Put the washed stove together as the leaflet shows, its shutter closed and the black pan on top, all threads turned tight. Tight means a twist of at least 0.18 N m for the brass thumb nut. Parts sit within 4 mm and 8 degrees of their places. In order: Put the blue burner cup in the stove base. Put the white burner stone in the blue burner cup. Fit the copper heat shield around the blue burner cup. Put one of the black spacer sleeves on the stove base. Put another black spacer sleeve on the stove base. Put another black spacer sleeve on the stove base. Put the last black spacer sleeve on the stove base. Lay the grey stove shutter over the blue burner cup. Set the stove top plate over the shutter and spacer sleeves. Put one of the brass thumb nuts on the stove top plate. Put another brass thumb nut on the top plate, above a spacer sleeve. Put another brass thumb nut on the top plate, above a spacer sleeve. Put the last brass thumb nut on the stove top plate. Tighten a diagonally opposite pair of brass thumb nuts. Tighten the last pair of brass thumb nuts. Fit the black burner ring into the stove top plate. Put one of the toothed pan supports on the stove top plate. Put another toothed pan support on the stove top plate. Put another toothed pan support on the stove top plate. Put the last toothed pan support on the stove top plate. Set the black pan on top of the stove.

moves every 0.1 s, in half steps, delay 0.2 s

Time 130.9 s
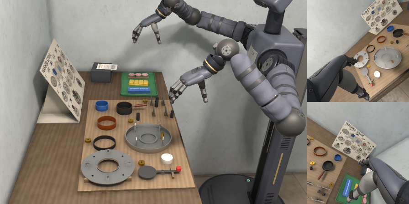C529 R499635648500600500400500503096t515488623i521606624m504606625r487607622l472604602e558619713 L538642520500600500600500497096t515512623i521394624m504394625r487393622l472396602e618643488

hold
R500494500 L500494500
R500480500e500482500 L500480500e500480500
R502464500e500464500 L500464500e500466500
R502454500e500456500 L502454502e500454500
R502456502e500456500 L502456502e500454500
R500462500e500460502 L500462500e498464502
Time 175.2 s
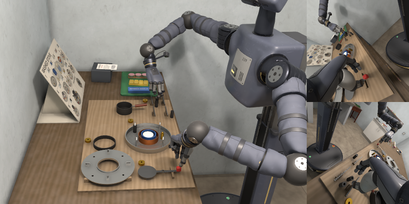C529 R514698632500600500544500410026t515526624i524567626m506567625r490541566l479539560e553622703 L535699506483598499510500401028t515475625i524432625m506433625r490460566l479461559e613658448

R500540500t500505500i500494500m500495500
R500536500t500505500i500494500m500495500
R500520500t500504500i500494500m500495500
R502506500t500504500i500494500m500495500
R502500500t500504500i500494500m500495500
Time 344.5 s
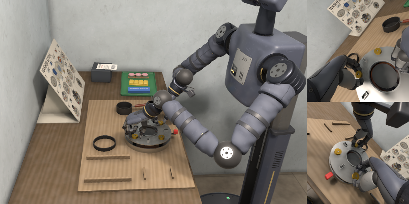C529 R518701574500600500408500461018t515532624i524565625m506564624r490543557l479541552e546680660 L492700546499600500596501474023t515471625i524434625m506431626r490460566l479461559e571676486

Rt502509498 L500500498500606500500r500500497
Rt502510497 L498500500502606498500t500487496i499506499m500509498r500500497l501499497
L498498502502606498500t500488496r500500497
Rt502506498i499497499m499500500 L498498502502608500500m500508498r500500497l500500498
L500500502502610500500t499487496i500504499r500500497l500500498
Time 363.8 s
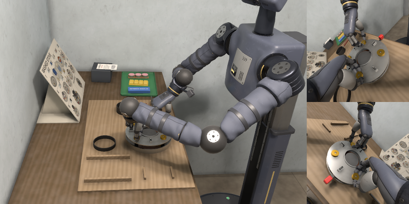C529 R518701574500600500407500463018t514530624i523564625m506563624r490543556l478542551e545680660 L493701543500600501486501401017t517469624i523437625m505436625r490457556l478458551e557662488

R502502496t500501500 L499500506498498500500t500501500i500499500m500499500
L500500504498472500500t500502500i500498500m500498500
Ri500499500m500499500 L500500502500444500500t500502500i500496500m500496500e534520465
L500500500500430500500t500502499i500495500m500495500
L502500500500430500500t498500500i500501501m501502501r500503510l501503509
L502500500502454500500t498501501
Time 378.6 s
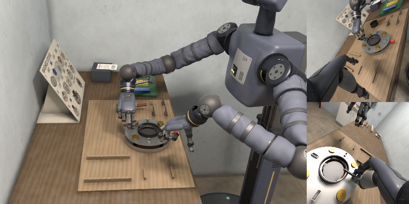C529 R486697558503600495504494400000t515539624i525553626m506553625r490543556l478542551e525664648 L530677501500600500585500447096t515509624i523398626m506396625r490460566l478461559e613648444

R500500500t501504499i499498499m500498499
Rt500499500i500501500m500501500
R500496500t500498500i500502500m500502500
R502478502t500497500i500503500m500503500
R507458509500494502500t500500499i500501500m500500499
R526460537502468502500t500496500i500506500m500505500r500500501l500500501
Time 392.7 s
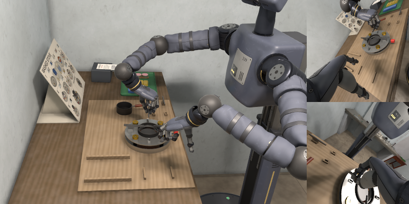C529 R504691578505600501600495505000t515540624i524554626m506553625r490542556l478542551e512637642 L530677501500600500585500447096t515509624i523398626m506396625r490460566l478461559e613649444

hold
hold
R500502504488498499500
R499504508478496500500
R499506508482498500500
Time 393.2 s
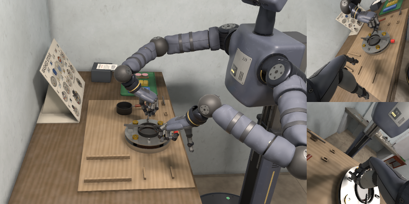C529 R504692577505600499600495506000t515540624i524554626m506553625r490543556l478542550e512638640 L530677501500600500585500447096t515509624i523398626m506396625r490460566l478461559e613649444

R500508504
R500506500
R500506498
R502504500
R502502504502498500500
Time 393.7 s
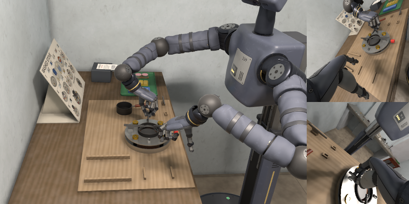C529 R504694578505599489600496507000t515540624i524554626m506553625r490543556l478542550e514640645 L530677501500600500585500447096t515509624i523398626m506396625r490460566l478461559e613649444

R500502504506500501500
R500502500510500501500
R500502496514500501500
R501504494514500501500
R500502498508500501500
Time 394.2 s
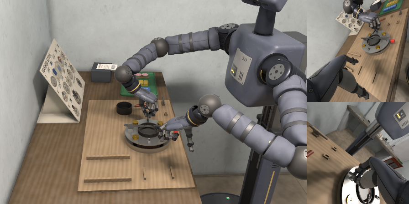C529 R504695578505600495600496508000t515540624i524554626m506553625r490543556l478542550e513640643 L530677501500600500585500447096t515509624i523398626m506396625r490460566l478461559e613649444

hold
R500500502
hold
R500500500
hold
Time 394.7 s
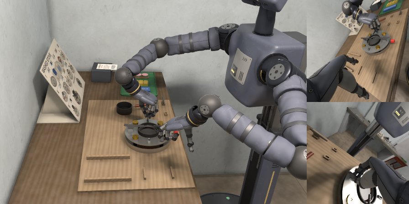C529 R504695578504600500600496508000t515540624i524554626m506553625r490543556l478542550e513640640 L530677501500600500585500447096t515509624i523398626m506396625r490460566l478461559e613649444

R500502500504500498500
R500506498508500499500
R500508496508500499500t501517493m500493496
R500508498
R500508500
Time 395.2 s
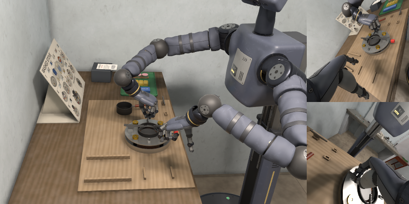C529 R504696577505600503600495507000t515540624i524554626m506553625r490543556l478542550e513640638 L530677501500600500585500447096t515509624i523398626m506396625r490460566l478461559e613649444

hold
hold
hold
R500500500t501512496i499493498m499494498
Rt500504499i500498499m500498499
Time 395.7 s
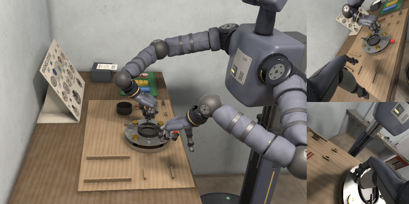C529 R504697577505600504600495507000t515540624i524554626m507554625r490543556l478542550e513641637 L530677501500600500585500447096t515509624i523398626m506396625r490460566l478461559e613649444

Rt500499500i500501500m500501500
R500498500t500498500i500502500m500502500
R500482500t500497500i500503500m500503500
R503464506t500501500i499500500m500500499e495474512
R512460536500498502500t500496500i499505500m500504500r500499501l500499501e495456544
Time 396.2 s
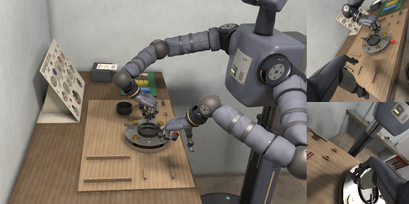C529 R504696577505600505600494507003t515537624i524555626m507556626r490543556l478542550e513641637 L530677501500600500585500447096t515509624i523398626m506396625r490460566l478461559e613649444

R521466569t500493500i500508500m500508500r500500503l501497503e504462577
R530484594498498502500r500499504l500499504e519482603
R533502608496498502500m499504500r500498507l501498504e531492610
R535514610l500499505
R535518608498500500500r500500503
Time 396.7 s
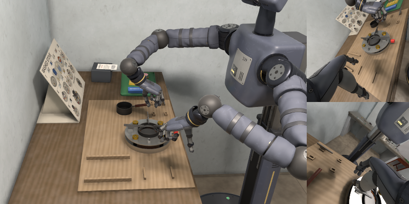C529 R509689594503600503600497509018t515531624i524564626m507564625r490542560l478540554e514633653 L530677501500600500585500447096t515509624i523398626m506396625r490460566l478461559e613649444

R533522606498498502500r500500502l500500503
R533524604
R533524602500498502500
R530524594r500499501e559486569
R522520573500498500500e547488549
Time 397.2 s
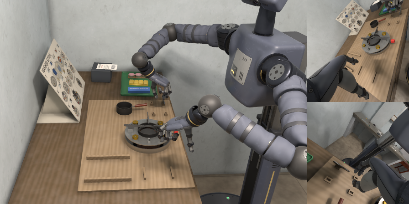C529 R519695623501600501599499510019t515530624i524564626m506564625r490541565l478539559e528633681 L530677501500600500585500447096t515509624i523398626m506396625r490460566l478461559e613649444

R515514550e535490534
R507508525500500500500
hold
hold
hold
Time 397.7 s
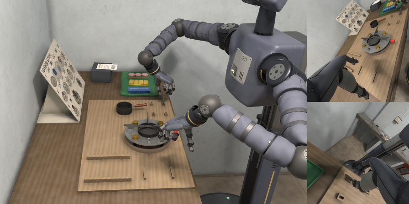C529 R523699638500600500599500511019t515530624i524564626m506564625r490540566l478539559e540630693 L530677501500600500585500447096t515509624i523398626m506396625r490460566l478461559e613648444

hold
R502518498500502500500
R502536498t500504500i500494499m500496500
R500540500500502500500t500505500i500493499m500495500
R500536500t500505500i500494500m500495500
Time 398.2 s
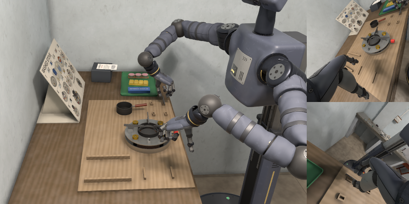C529 R524701638500600500599500510019t515530624i524564626m506564625r490540566l478539559e540630693 L530677501500600500585500447096t515509624i523398626m506396625r490460566l478461559e613648444

R500520500t500505500i500495500m500495500
R500506500t500504500i500495500m500495500
Rt500505500i500494500m500495500
Rt500505500m500495500
Rt500503499i499498499m500499499
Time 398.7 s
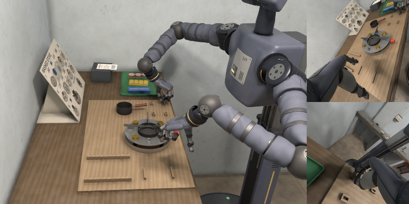C529 R523708638500600500600500510003t515537625i524554626m506556625r490540566l478539559e539633692 L530677501500600500585500447096t515509624i523398626m506396625r490460566l478461559e613648444

Rt501510496i498496497m500497497r500500498l501500499
R500500500t502516493i498493496m499494496r500500497l501500497
Rt502517493i498492497m499492496r500500497
R500496498r500500497l501500497
R500476496500502500500r500500497
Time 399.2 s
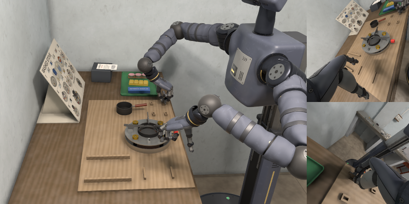C529 R523708638500600500600500510000t515540624i524553625m506554625r490540563l479539557e539633692 L530677501500600500585500447096t515509624i523398626m506396625r490460566l478461559e613648444

R497456488500510500500t502515494i498491496r500500497l500501498
R492450461500538502500r500500497l500500498
R489454432500564502500
R486462420500576500500r500501498l500501498
R485470416498578500500e494490497
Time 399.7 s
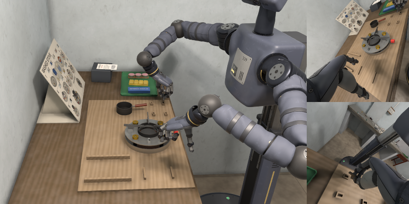C529 R522699632499600500599501489000t515539624i524553625m506554625r490540559l479539554e539631693 L530677501500600500585500447096t515509624i523398626m506396625r490460566l478461559e613648444

R485476416498580502500
R487480416498580502500r499501499l500501499
R487482416498580502500
R487484416498580502500
R487486416496578504500r500501499
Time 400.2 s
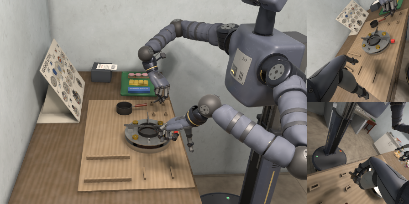C529 R518691609499600501565501424000t515539624i524553625m506554625r490541557l478541552e538630692 L530677501500600500585500447096t515509624i523398626m506396625r490460566l478461559e613649444

R487486418496576504500e482494482
R486490424498572502500
R488492426498568502500
R490492428498566502500e466522458
R490492428496566504500
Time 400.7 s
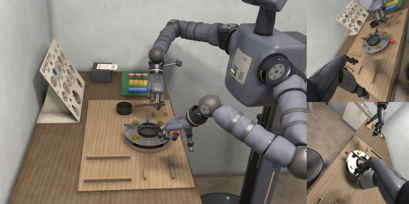C529 R514688587498600501499501400000t515539624i524553625m506554625r490542556l478541551e533629688 L530677501500600500585500447096t515509624i523398626m506396625r490460566l478461559e613648444

R488494426496568504500
R486496422498574504500
R485496416498578504500
R483498412496580504500e454542362
R485502414496582504500e466538350
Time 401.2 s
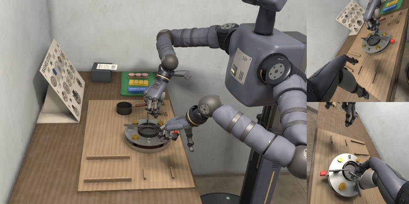C529 R511686566497600500438499422000t515539624i524553625m506554625r490542556l478541551e522638670 L530677501500600500585500447096t515509624i523398626m506396625r490460566l478461559e613648444

R485506414498580504500e483538339
R486512420498574504500e500534349
R492526439498558502500e510528388
R496532463500536502500
R498520484500518502500
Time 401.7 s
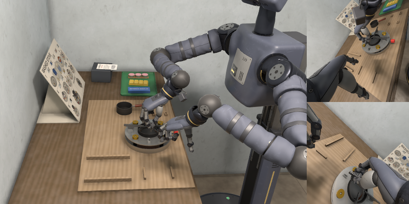C529 R506688544496600499402496483000t515539624i524553625m506554625r490542556l478541551e515648630 L530677501500600500585500447096t515509624i523398626m506396625r490460566l478461559e613648444

hold
hold
hold
R500504498515504506500 L503486490
R498508496529508507500 L506476479
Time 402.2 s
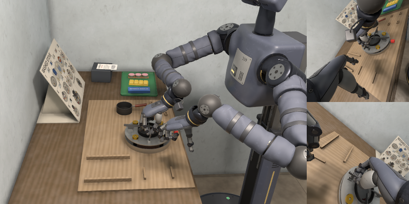C529 R506692540495600500400495495000t515539624i524553625m506554625r490542556l478541551e517652621 L530677501500600500585500447096t515509624i523398626m506396625r490460566l478461559e613649444

R501508494522506504500 L511488455
R500508498 L517506437
R500506502 L516514445
R500506502 L510514461
L504510480
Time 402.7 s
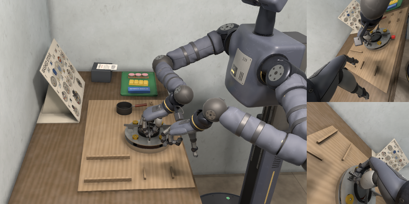C529 R505694540492599514400492498000t515539624i524553625m506554625r490542556l478541551e518651613 L532676490500600500585500447096t515509624i523398626m506396625r490460566l478461559e620642442

R500504496 L501504494
R500504498494500499500
R500504500488500499500
R499502506486502501500
R501502506488500501500
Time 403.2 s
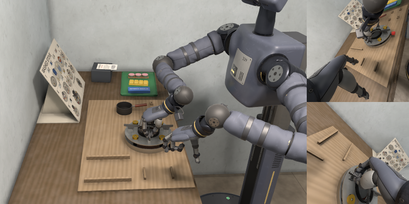C529 R505695540492599511400492499000t515539624i524553625m506554625r490542556l478541551e518651614 L533677486500600500585500447096t515509624i523398626m506396625r490460566l478461559e625638441

R500502504492500499500
hold
hold
hold
hold
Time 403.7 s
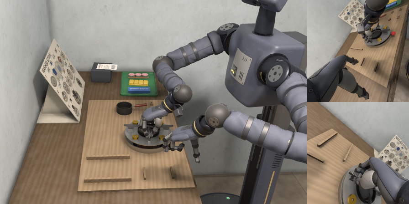C529 R505696540493600504400493500000t515539624i524553625m506554625r490542556l478541551e518653618 L533677487500600500585500447096t515509624i523398626m506396625r490460566l478461559e625638441

R500504502
R500508500500500498500
R500508500
R500508500
hold
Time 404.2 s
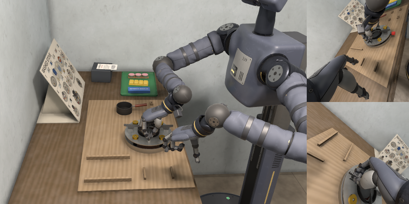C529 R505697540493600504400493500000t515539624i524553625m506554625r490542556l478541551e518654618 L533677487500600500585500447096t515509624i523398626m506396625r490460566l478461559e625638441

hold
hold
Rt501511496i498494498m500495498r500501499
R500500502t500504499i499498499m500498499r500501500
Rt500499500i500501500m500501500r500499500
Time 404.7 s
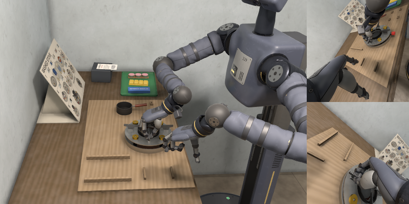C529 R505697540493600504400493500000t515539624i524553625m506554625r490542556l478541551e518654618 L533677487500600500585500447096t515509624i523398626m506396625r490460566l478461559e625638441

R500496500t500498500i500502500m500502500r500499500
R500480500t500497500i500503500m500503500e494486499
R497462506500498500500t500501500i500499500m500500499e489478505
R486458539500490498500t500496500i500506500m500504500r500500502l500499501e483474546
R470466573500480496500t500487500i500514500m500513500r500499504l501498503e482474595
